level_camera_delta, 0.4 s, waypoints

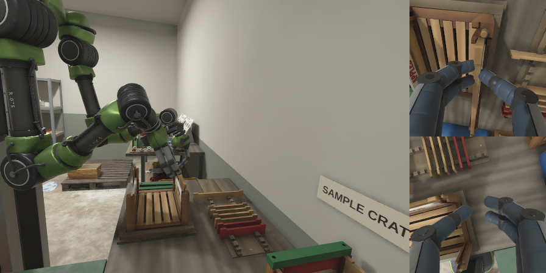R -80 218 588, 45 89 6, 9 2 -100, 18, tips 0 -18 146, 12 17 146, -12 17 146. L -109 317 905, -7 98 -17, 97 11 24, 2, tips 0 9 144, 12 -10 146, -12 -10 146. Base. Camera 490, 1 18 98, 100 -6 0

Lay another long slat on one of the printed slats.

R500500500500500500501t500500499i500500500m500500500 L499525500501501501498t500475486i500523488m500525486 B500500500
